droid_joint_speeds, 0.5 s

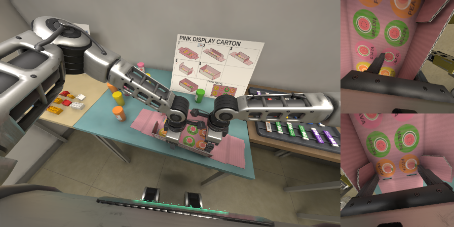R joints 79 40 -106 117 71 -75 4, 344 -132 22, 0 -1 -100, 98 -22 1, 106. L joints 94 9 -123 106 84 -58 -5, 333 7 14, 1 0 -100, -97 23 -1, 66. Torso joints 414. Base. Head 6 52. Camera 113 7 480, 61 6 -79, 10 -99 0

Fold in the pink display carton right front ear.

[0.10, 0.49, -0.09, 0.23, -0.01, 0.06, -0.29, 0.14, 0.00, 0.00, 0.00, -0.01, 0.00, 0.00, 0.00, 0.40, 0.001, 0.000, 0.000, 0.000, 0.00, 0.00]
